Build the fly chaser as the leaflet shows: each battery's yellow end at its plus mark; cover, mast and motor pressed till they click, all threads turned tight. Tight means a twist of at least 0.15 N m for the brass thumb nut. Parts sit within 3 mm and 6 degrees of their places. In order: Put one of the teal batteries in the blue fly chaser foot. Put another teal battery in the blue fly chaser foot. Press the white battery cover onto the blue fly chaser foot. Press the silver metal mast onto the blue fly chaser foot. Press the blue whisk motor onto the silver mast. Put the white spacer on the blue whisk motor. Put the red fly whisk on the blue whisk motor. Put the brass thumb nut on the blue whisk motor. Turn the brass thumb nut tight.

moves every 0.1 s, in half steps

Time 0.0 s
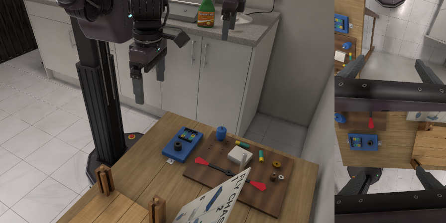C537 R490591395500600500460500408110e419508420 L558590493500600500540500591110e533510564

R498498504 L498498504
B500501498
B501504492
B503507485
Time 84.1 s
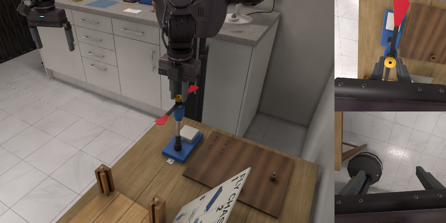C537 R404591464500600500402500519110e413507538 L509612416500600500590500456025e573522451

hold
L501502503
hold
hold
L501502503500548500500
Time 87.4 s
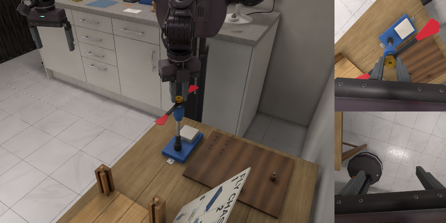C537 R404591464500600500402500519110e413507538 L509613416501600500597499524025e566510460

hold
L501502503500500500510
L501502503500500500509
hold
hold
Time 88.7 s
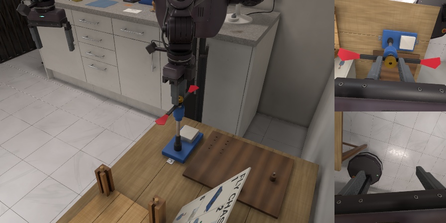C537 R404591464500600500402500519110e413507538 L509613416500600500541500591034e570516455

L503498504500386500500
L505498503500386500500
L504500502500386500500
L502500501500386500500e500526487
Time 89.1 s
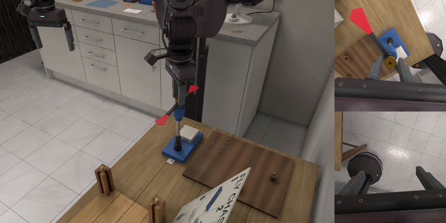C537 R404591464500600500402500519110e413507538 L509613416500600500456500590034e573523451

L504498502500386500500e496512494
L503498504500386500500e493500501
L501498503498386499500e492498503
L503498504498386499500e494504499
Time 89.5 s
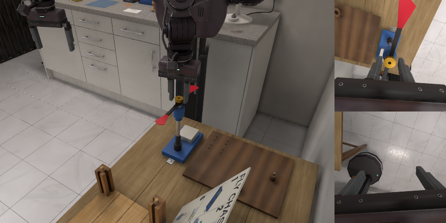C537 R404591464500600500402500519110e413507538 L509613416500600500403500524034e573524450

L504500502500388500500e494504499
L504500502500386500500e494502499
L502498501500386500500e494502499
L503498504500386500500e493500501
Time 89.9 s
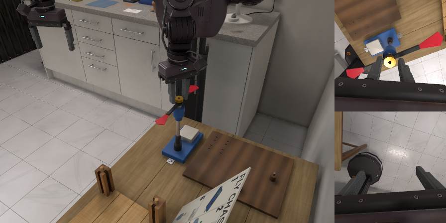C537 R404591464500600500402500519110e413507538 L509613416500600500419500441034e573524450

L503500504500386500500e494504499
L504498502500386500500e494504499
L504498502500386500500e493500501
L502498501500386500500e493500501
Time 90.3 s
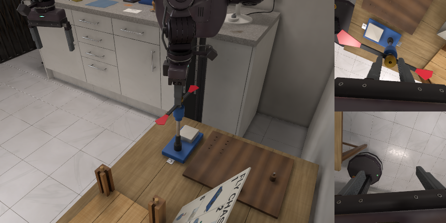C537 R404591464500600500402500519110e413507538 L509613416500600500493500400034e573524450

L503500504500388500500e494504499
L503500504500386500500e494504499
L504498502500412500500
L504498502500458500500e494502499
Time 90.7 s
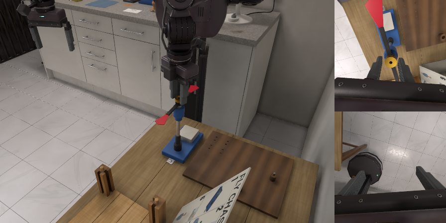C537 R404591464500600500402500519110e413507538 L509613416500600500566500425034e573524450

hold
hold
hold
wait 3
L505498503
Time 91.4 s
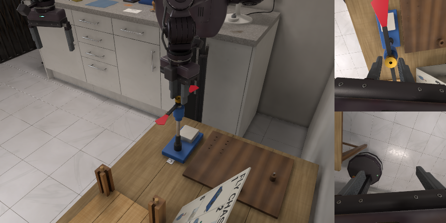C537 R404591464500600500402500519110e413507538 L509613416500600500570500428034e573524450

hold
hold
L502500501
L502500501500500500467
hold
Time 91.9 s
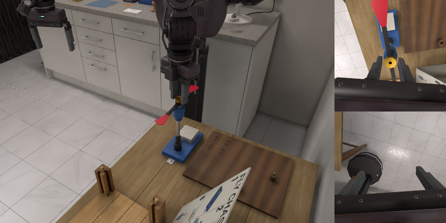C537 R404591464500600500402500519110e413507538 L509613416500600500570500428034e573524450

hold
hold
hold
hold
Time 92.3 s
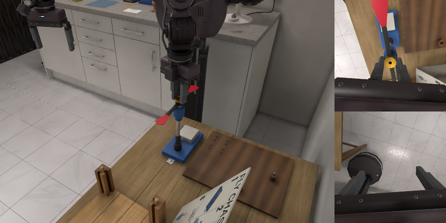C537 R404591464500600500402500519110e413507538 L509613416500600500570500428025e573524450

L504498502500508500500
L504498502500548500500
L503498504499592502500
L503498504499610502500e486474515
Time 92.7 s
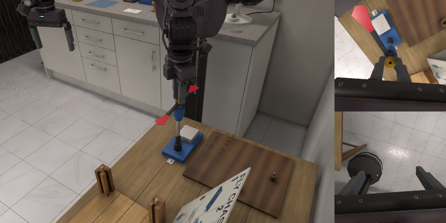C537 R404591464500600500402500519110e413507538 L509613416500600500529500404025e573522451

L503498504500612500500
L502498501500614500500
L502498501500614500500e480474519
L503498504499614502500e487482513
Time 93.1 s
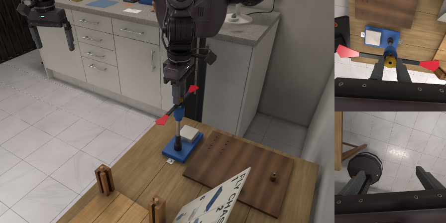C537 R404591464500600500402500519110e413507538 L509613416500600500446500416025e570515455

L503498504499614502500e494496504
L504498502500612500500e496504498
L504498502500612500500e494502499
L504498502500614500500e493502501
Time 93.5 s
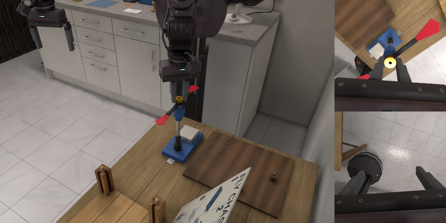C537 R404591464500600500402500519110e413507538 L509613416500600500401500487025e570514456

L503498504500614500500e494504499
L503498504500612500500e494504499
L504498502500614500500e494502499
L504498502500614500500e494502499
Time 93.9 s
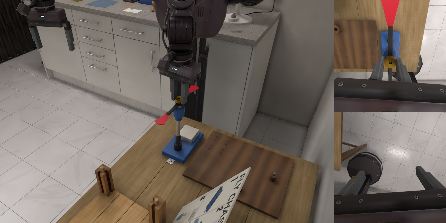C537 R404591464500600500402500519110e413507538 L509613416500600500426500567025e570514456

L504498502500614500500e494504499
L503498504500614500500e494504499
L503498504500614500500e492504498
L504498502500612500500e492504498
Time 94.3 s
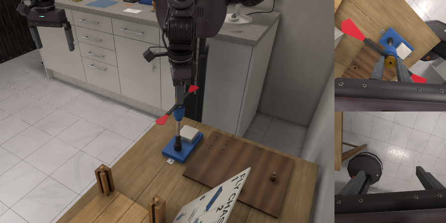C537 R404591464500600500402500519110e413507538 L509613416500600500493500600025e570514456

L504498502502612501500e492504498
L504498502500614500500e491502500
L501498503500614500500
L501498503500614500500
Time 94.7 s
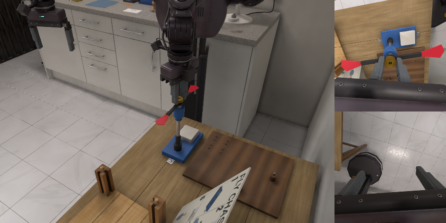C537 R404591464500600500402500519110e413507538 L509613416500600500579500562025e569513457

L503498504500606500500
L504498502500566500500
hold
hold
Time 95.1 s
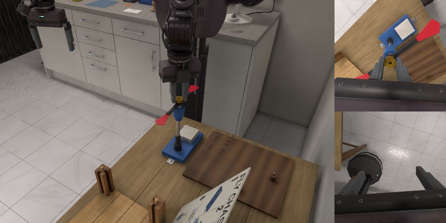C537 R404591464500600500402500519110e413507538 L509613416500600500597500526025e566510460

hold
L503498504500500500510
L503498504500500500509
hold
hold
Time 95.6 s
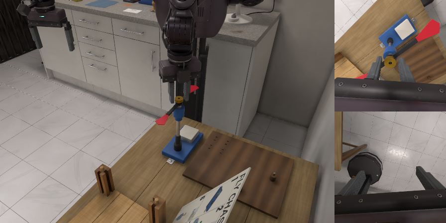C537 R404591464500600500402500519110e413507538 L509613416500600500597500526035e566510460

L504498502500474500500
L502498501500428500500
L502500501500396500500
L504500502500386500500
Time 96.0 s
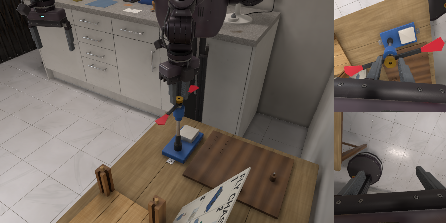C537 R404591464500600500402500519110e413507538 L509613416500600500574500567034e568513458

L504500502500386500500
L503498504500388500500
L503498504500386500500
L504500502500386500500
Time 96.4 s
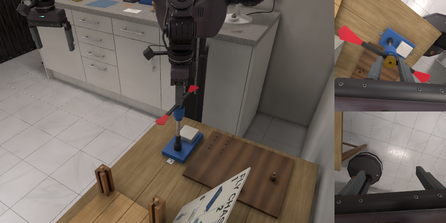C537 R404591464500600500402500519110e413507538 L509613416500600500496500600034e572519453

L502500501500388500500
L502498501500386500500
L503498504500386500500e496512494
L503500504501388498500e491502500
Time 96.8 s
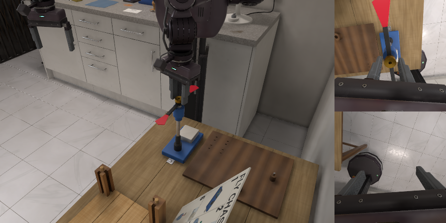C537 R404591464500600500402500519110e413507538 L509613416499600500421499561034e574524450

L503498504498388499500e492504498
L504500502498386499500e494504499
L504498502500386500500e494502499
L502498501500386500500e493502501
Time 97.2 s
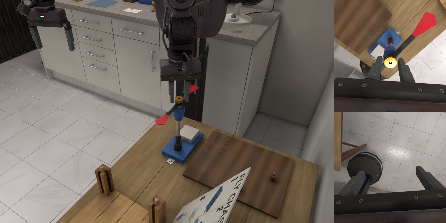C537 R404591464500600500402500519110e413507538 L509613416500600500402500479034e574524450

L502498501500386500500e492498503
L503498504500386500500e494504499
L503498504500386500500e495504497
L504500502500386500500e493500501
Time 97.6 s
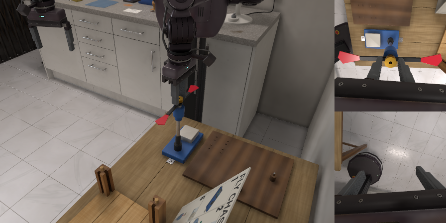C537 R404591464500600500402500519110e413507538 L509613416500600500453500412034e574524450

L504500502500386500500e493500501
L504500502500386500500e494504499
L504498502500386500500e494504499
L503498504500386500500e494504499
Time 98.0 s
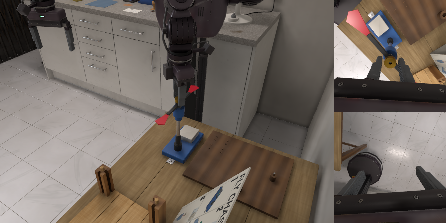C537 R404591464500600500402500519110e413507538 L509613416500600500538500407034e574524450

L501498503500412500500e494502499
L502500501500458500500
L504500502
hold
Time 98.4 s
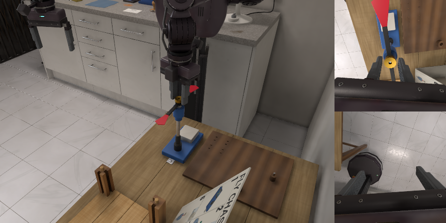C537 R404591464500600500402500519110e413507538 L509613416500600500571500430034e573524450

hold
L501498503500502500467
hold
L504498502
hold
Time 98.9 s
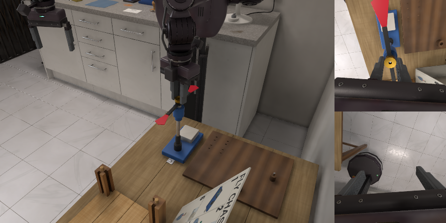C537 R404591464500600500402500519110e413507538 L509613416501600500571500429025e573524450

hold
hold
L503498504500526500500
L504498502499572502500
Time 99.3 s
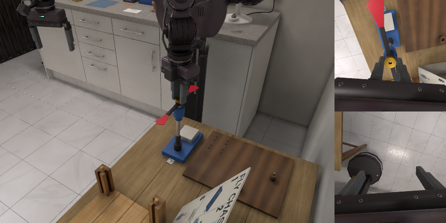C537 R404591464500600500402500519110e413507538 L509613416500600500559500419025e573524450

L504498502499602502500e486474515
L501498503500612500500
L503498504498614499500
L504498502500614500500
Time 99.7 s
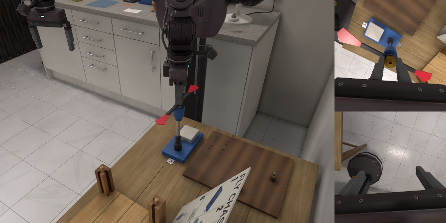C537 R404591464500600500402500519110e413507538 L509613416500600500477500403025e571518454

L504498502500614500500
L503498504499614502500
L503498504499614502500e492496503
L502498501500614500500e495506497
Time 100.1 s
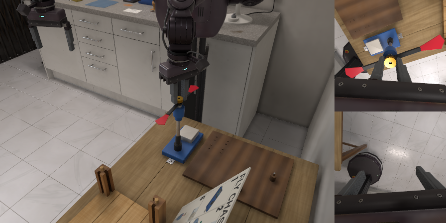C537 R404591464500600500402500519110e413507538 L509613416500600500411500455025e570514456

L502498501500612500500e495506497
L503498504500612500500e496504498
L503498504500614500500e496502500
L504498502500614500500e496502500
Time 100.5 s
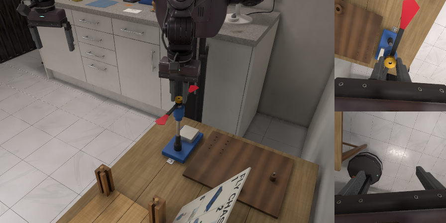C537 R404591464500600500402500519110e413507538 L509613416500600500408500539025e569514456

L504498502502614501500e496504498
L504498502502614501500e496506496
L503498504500614500500e493502501
L503498504500614500500e493500501
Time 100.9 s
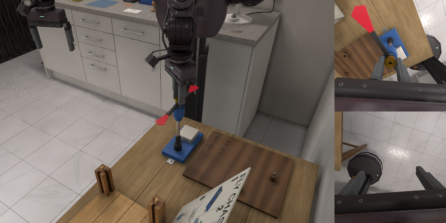C537 R404591464500600500402500519110e413507538 L509613416500600500471500596025e570514456

L503498504500614500500e494504499
L504498502502614501500e495506497
L504498502502614501500e492504498
L503498504500614500500e489498504
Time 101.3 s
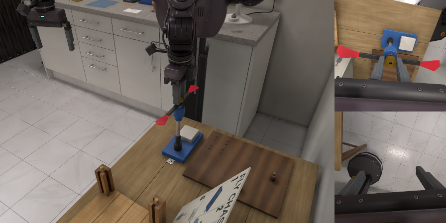C537 R404591464500600500402500519110e413507538 L509613416500600500554500584025e570514456

L503498504500614500500
L504498502500614500500
L504498502500588500500
L504498502500542500500
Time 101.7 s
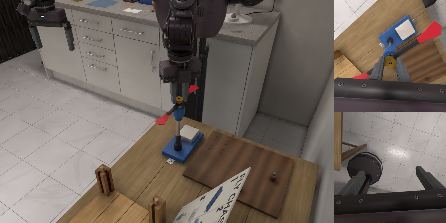C537 R404591464500600500402500519110e413507538 L509613416500600500596500527025e567510460

hold
hold
L503498504500500500510
L503498504500500500509
hold
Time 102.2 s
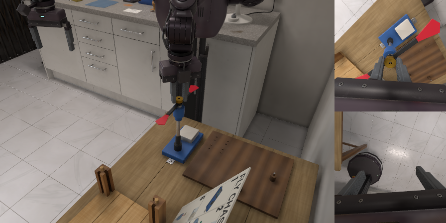C537 R404591464500600500402500519110e413507538 L509613416500600500597500526025e567510460

hold
hold
hold
L502500501500492500500
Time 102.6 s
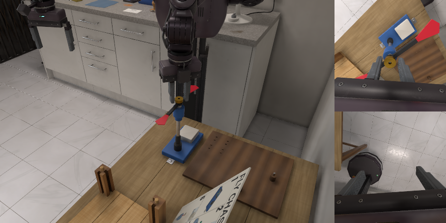C537 R404591464500600500402500519110e413507538 L509613416500600500597500526034e567510460

L502500501500452500500
L502498501500408500500
L504498502500390500500
L504498502500386500500
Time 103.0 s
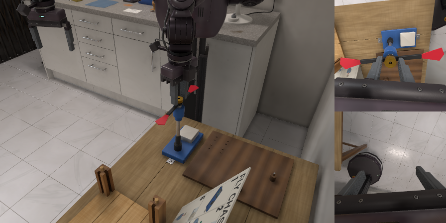C537 R404591464500600500402500519110e413507538 L509613416500600500558500581034e569514457

L503498504500386500500
L503498504500386500500
L504500502500386500500
L504500502500386500500
